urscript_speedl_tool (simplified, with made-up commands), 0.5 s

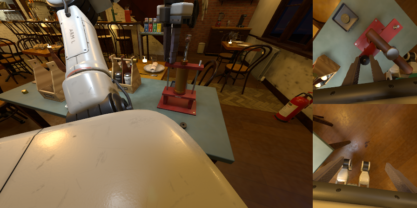R 368 132 -33, 0 100 0, 34 0 -94, 128. L 55 136 457, 0 100 0, 55 0 -83, 29. Base. Head 70 40. Camera 375, 0 64 77, 100 0 0

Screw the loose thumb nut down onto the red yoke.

right: speedl(in_tool([0.000, 0.000, 0.000, 0.00, 0.00, 0.00]), a=5)
right: rq_move(0)
left: speedl(in_tool([-0.001, -0.001, 0.000, 0.00, 0.00, -0.63]), a=5)
left: rq_move(168)
set_base([0.000, 0.000, 0.000])
set_head([0.00, 0.00])
